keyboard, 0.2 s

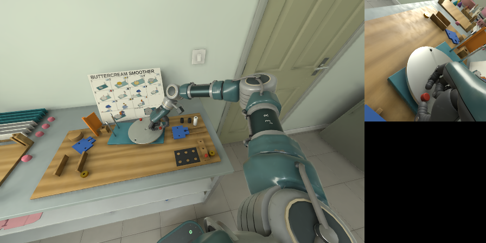R -120 505 430, 0 100 -3, -93 -1 -37, 14, tips 17 26 106, 18 67 108, 7 44 72, -10 39 62, -22 40 57. Base. Head -29 46. Camera 549, 0 72 69, 100 0 0

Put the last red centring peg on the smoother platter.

> d7 r12 s4 q2 x1 little 0 0 1
